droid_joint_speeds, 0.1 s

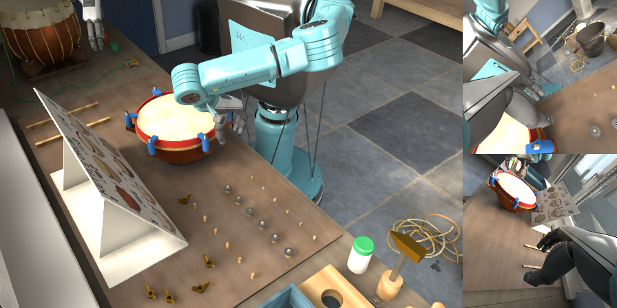R joints 69 72 -34 107 99 -80 -20, 498 -330 211, 0 0 -100, 62 79 0, 60, tips 15 9 124, 21 84 125, 4 84 125. L joints 119 31 -117 78 134 -104 -135, 482 228 142, -3 1 -100, 100 7 -3, 43, tips 15 -18 124, 24 -76 125, 7 -76 126. Torso joints 187. Base. Camera 1046 800 790, -52 -53 -67, -71 71 -1

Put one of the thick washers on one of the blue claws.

[0.00, -0.01, 0.00, 0.00, -0.01, 0.00, 0.00, 0.38, 0.000, 0.000, 0.000, 0.000, 0.000, 0.000, 0.000, 0.000, 0.000, -0.36, 0.10, -0.05, -0.75, 0.14, 0.29, 0.18, 0.55, 0.000, 0.000, 0.000, 0.000, 0.000, 0.000, 0.000, 0.000, 0.000, 0.001, 0.000, 0.000, 0.00]
